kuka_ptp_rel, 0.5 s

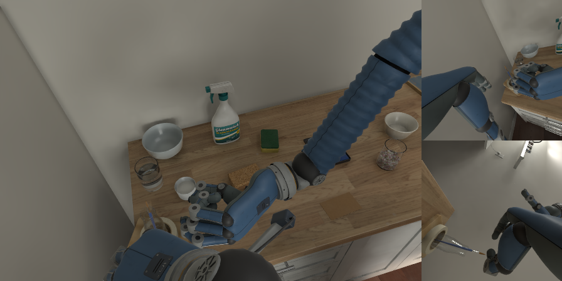R joints 124 29 18 113 -69 56 -85, 764 -117 1146, 96 27 -10, -26 96 8, 19, tips 29 43 176, 31 106 178, 11 70 119, -18 64 106. L joints 141 16 48 110 91 50 -91, 656 46 1205, 0 0 -100, -100 0 0, 154, tips 26 17 196, 37 -167 198, 7 -168 200, -22 -169 194. Torso joints 352. Camera 472 138 1775, 41 -55 -73, -86 -51 -10

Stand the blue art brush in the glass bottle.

END
